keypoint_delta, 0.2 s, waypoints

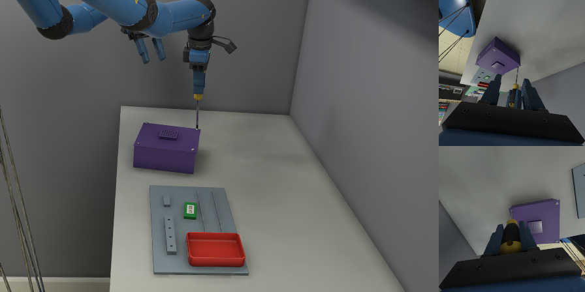R -2 519 1611, 7 99 14, -7 15 -99, 32. L -147 484 1741, 42 80 -44, 81 -11 58, 44. Base. Camera 735, 4 40 92, 99 -11 0

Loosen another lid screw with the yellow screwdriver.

R499504502490504468514493534 L501501501500500500500499500 B500500500
